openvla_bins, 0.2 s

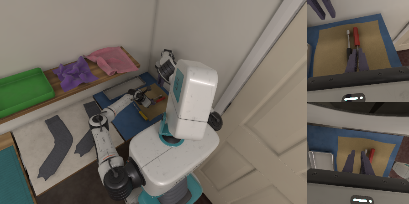R 51 -134 1311, -13 63 77, 59 67 -45, 21. L -3 5 1288, 45 19 87, 59 67 -45, 7. Base. Camera 1020, 12 -62 -77

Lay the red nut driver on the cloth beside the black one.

128 128 128 128 128 128 41 128 129 129 128 129 128 31 128 128 128
